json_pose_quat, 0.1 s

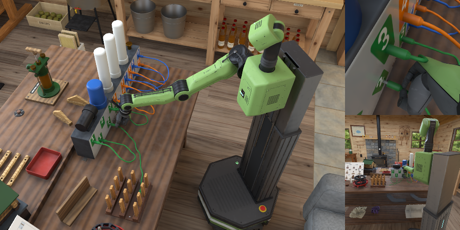R 692 -309 832, 58 29 -76, -47 -65 -60, 0, tips 16 38 106, 19 53 108, 7 45 63, -11 44 56. Base. Camera 801 911 2345, -22 -61 -76, -94 34 0
{"arm": {"position": [0.692, -0.309, 0.832], "rotation": [0.252, -0.878, 0.334, -0.232], "gripper": 0.000, "thumb": [0.016, 0.038, 0.106], "index": [0.019, 0.053, 0.108], "middle": [0.007, 0.045, 0.063], "ring": [-0.011, 0.044, 0.056]}, "base": [0.000, 0.000, 0.000]}

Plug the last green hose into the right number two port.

{"arm": {"position": [0.696, -0.316, 0.837], "rotation": [0.254, -0.878, 0.332, -0.234], "thumb": [0.020, 0.053, 0.097], "index": [0.022, 0.039, 0.098], "middle": [0.007, 0.044, 0.063]}}
